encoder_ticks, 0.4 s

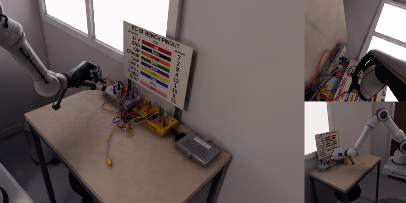R joints -34 32 117 55 -59 -83, 718 229 158, 77 -55 -31, 58 82 -1, 0, tips 25 55 153, 26 80 156, 9 64 89, -14 61 79, -31 59 72. Torso joints 582. Base. Camera 57 -570 778, 65 51 -57, 65 -76 6
1666,2418,3381,2679,1382,1103,0,25,55,153,26,80,156,9,64,89,-14,61,79,-31,59,72,582,0,0,2048

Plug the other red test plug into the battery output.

1650,2441,3333,2710,1389,1074,0,28,74,143,30,60,143,9,64,89,-14,61,78,-31,59,72,582,0,0,2048
